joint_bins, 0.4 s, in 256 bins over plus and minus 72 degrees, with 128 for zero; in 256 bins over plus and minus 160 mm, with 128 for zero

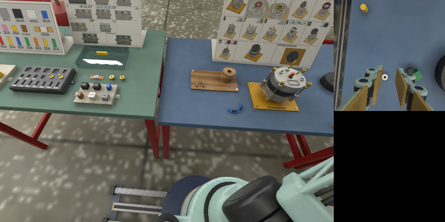R joints 56 42 91 1 48 33, 496 -693 887, 0 2 -100, 100 0 0, 29. Torso joints 28. Base. Camera 49 214 1443, 53 3 -85, 7 -100 0

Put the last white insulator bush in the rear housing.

130 131 124 128 128 126 41 128 128 128 128
